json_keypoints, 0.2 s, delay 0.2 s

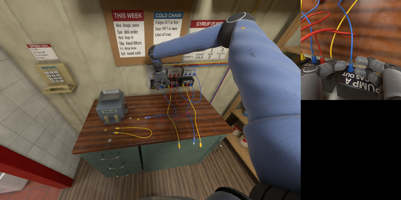R 936 -235 1057, 17 -25 -95, 3 97 -25, 21, tips 0 -23 159, 15 21 160, -15 21 160. Base. Camera 144 -16 1602, 75 -10 -66, -13 -99 0
{"arm": {"points": [915.5, -204.3, 1171.5, 935.3, -254.6, 1062.4, 936.5, -214.8, 1052.0], "thumb": [0.0, -22.6, 158.9], "index": [15.2, 21.2, 160.2], "middle": [-15.2, 20.8, 159.9]}, "base": [0.0, 0.0, 0.000]}

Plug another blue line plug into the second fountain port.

{"arm": {"points": [839.3, -199.0, 1219.8, 872.2, -232.8, 1107.6, 859.2, -194.7, 1099.8], "thumb": [0.0, -23.3, 158.3], "index": [15.2, 20.9, 160.0], "middle": [-15.2, 20.7, 160.0]}}
